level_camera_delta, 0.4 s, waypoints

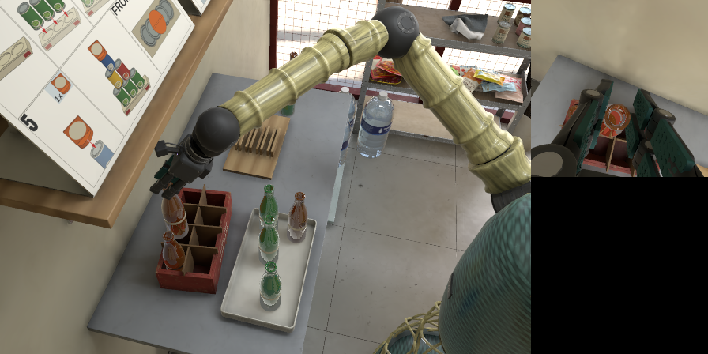R -226 846 673, -58 81 6, 12 1 99, 27. Camera 1167, 0 77 63, 100 0 0

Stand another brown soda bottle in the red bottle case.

R502560499500500500473
